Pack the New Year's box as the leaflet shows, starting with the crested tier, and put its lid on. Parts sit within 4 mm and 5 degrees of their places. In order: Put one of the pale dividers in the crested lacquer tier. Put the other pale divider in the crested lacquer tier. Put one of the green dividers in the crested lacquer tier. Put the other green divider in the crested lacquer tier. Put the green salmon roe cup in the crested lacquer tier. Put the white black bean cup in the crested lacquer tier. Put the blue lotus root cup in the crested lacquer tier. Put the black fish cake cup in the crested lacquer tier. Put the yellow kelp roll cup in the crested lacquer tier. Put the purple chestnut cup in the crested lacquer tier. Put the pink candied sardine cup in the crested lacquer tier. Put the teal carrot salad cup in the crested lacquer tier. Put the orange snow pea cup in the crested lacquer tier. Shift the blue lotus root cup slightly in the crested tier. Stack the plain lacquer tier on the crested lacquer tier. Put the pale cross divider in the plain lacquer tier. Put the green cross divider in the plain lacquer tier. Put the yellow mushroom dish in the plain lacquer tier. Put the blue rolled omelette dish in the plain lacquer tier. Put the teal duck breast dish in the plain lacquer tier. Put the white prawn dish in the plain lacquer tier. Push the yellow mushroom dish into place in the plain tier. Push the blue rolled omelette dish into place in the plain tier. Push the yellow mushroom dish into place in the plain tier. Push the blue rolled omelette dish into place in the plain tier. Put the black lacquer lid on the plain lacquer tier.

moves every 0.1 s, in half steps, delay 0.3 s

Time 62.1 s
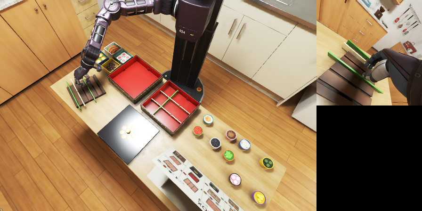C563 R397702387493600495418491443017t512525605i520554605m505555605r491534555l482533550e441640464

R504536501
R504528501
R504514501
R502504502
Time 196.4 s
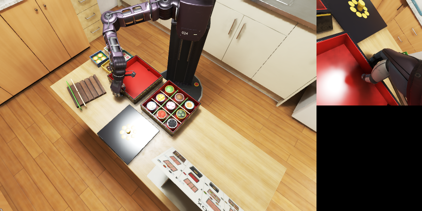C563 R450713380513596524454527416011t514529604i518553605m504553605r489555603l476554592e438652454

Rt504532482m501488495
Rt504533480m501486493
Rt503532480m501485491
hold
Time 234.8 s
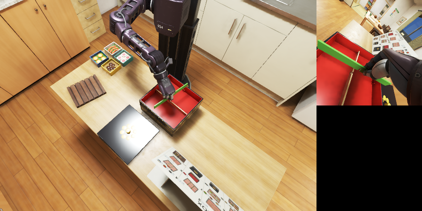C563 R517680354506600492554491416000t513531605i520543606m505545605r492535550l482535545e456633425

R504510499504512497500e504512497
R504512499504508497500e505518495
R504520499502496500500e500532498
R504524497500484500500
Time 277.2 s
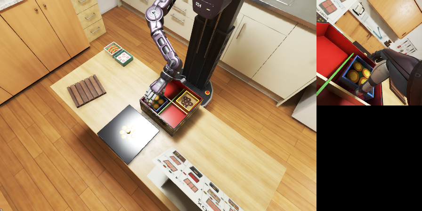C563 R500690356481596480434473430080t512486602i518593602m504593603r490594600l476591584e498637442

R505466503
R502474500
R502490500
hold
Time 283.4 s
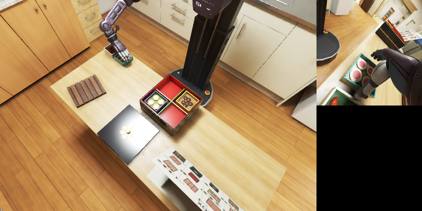C563 R446710449502600497575497434080t513479598i518597599m503598601r490599597l476595580e468640504

R498518502496500493500
R499518504t501504501
hold
R501510504
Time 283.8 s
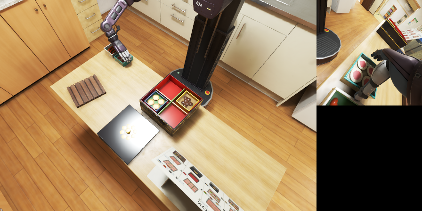C563 R446710449501600499575499434080t512479598i518597599m503598601r490599597l476595580e468640504

R502494502497500495500t502504502
R504474499497500496500
R505450497498500498500
R505446497t499499500
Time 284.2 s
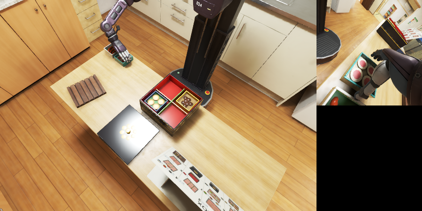C563 R446710449501600499575499434080t512481598i518597599m503598601r490599597l476595580e467639506

R504468501497500495500t499498499e495482505
R500488502494500493500t499498499
hold
hold
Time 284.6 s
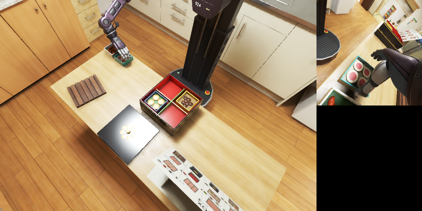C563 R446702449501600498575498434080t514483600i518597599m503598601r490599597l476595580e466635509

hold
R502512502502500500500
R502528502
R502538502
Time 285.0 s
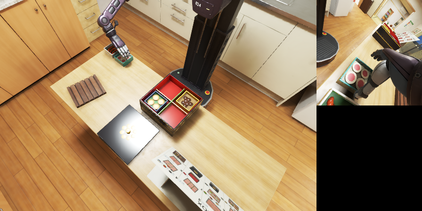C563 R446702449504600496575494434080t513481599i518597599m503598601r490599597l476595580e466635509

R504540499
R502536500500500502500
R502530500
R503526504
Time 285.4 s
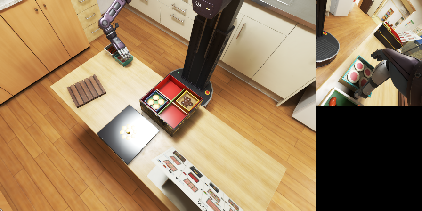C563 R446708449505600497575494434080t513481599i518597599m503598601r490599597l476595580e467639505

Rt499502501
R499522504499498494500
hold
Rt499503501
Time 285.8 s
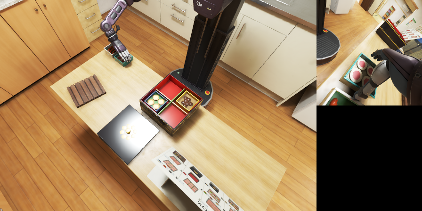C563 R446710449501600498574498433080t513479598i518597599m503598601r490599597l476595580e468639505

Rt498504501
R499510504
R501494504497500495500t498505502
R502474500497500496500
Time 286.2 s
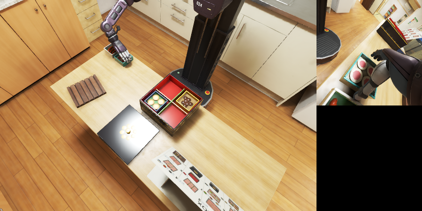C563 R446710449500600499575499434080t514479598i518597599m503598601r490599597l476595580e468639504

R505450497498500498500
R507446496t501499500
R504468499495500495500t501498499
R500490502494498493500
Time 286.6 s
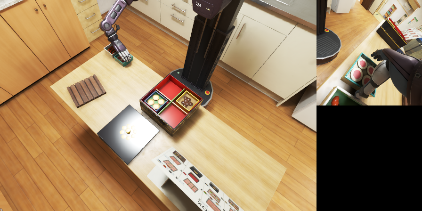C563 R445707449501600499575498433080t511483599i518597599m503598601r490599597l476595580e467637508

hold
R500500500500500498500t500499500
R502498500
hold
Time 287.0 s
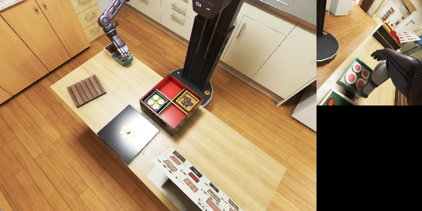C563 R446702449504600496575495434080t512482599i518597599m503598601r490599597l476595580e466636509

R502500502
R502512502
R502526502502500502500
R502536502
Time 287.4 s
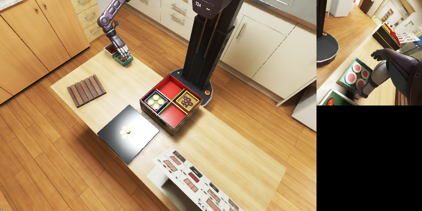C563 R446702449504600496575494434080t512481599i518597599m503598601r490599597l476595580e466636509

R502540502
R502536500
R502528500
R503522504e502506491
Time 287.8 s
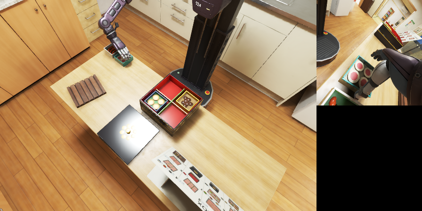C563 R446708449504600497575495434080t512481599i518597599m503598601r490599597l476595580e467639506

R501520504500500498500
Rt500503501
R499518504t500504501
hold
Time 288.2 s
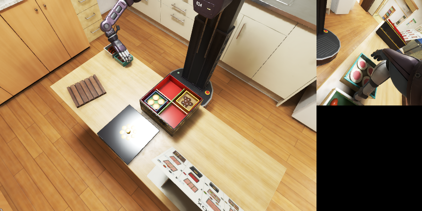C563 R446710449501600498575498434080t512478598i518597599m503598601r490599597l476596580e468639505

R501510504t500505501
R500494502497500495500
R502474500t501504502
R507450496498500498500t501502501
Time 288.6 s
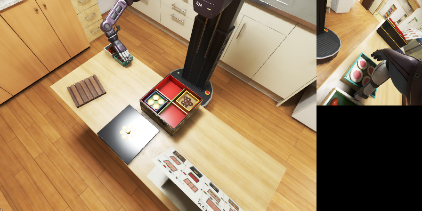C563 R446710449500600499575499433080t512480598i518597599m503598601r490599597l476595580e467639505

R507448496t500499500
R502466502497498496500t500498499
R498488502496498493500t500497499
R498498500
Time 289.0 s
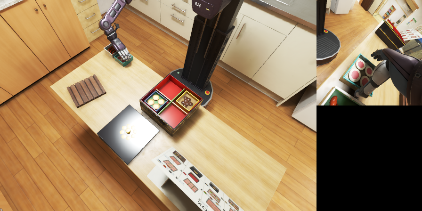C563 R446704449501600498574498433080t513484599i518597599m503598601r490599597l476596580e466635509

hold
hold
hold
R502512502
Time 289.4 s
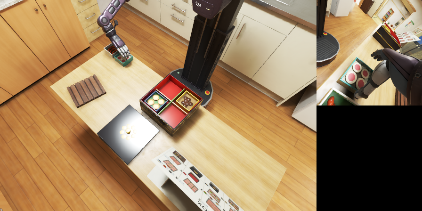C563 R445702449504600496575494434080t513481598i518597599m503598601r490599597l476595580e466635509

R502526502
R504538499
R504540499
R504538499
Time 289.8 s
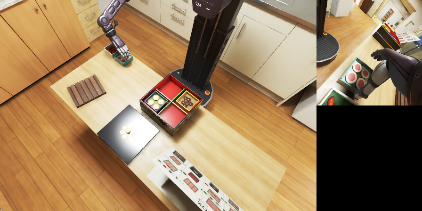C563 R445703449504600496575494434080t513481598i518597599m503598601r490599597l476596580e467637508

R504530499500502502500
R503524504
R501522504t499502501
Rt500503501
